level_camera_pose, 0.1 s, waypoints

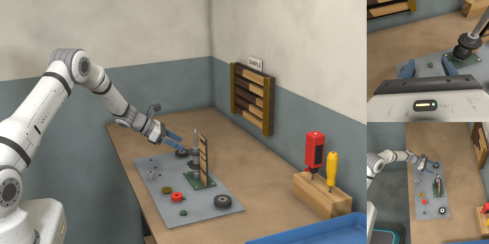R -46 604 1375, 83 55 6, 7 0 -100, 70. Base. Camera 1520, -2 35 94, 100 5 0
R488651594583555506507500400070 B500500500

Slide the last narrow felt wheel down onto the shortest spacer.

R485657607581554522526500403070
